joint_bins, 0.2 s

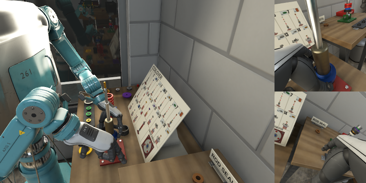R joints 17 17 -5 134 17 -102 23, 439 -220 920, 0 14 -99, 100 -4 0, 72, tips 15 -12 123, 16 105 124, 6 44 74. L joints 21 23 -54 115 5 -60 72, 400 -15 806, -2 -53 -85, -100 3 0, 35, tips 15 -12 124, 15 -80 125, 6 -44 72. Torso joints 303. Base. Camera 573 -535 1329, -10 85 -51, 99 12 0

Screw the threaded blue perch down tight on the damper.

128 128 128 128 128 128 128 190 128 128 128 128 128 128 128 128 128 133 132 126 126 140 134 120 53 128 125 127 128 132 127 128 128 126 128 128 128 128
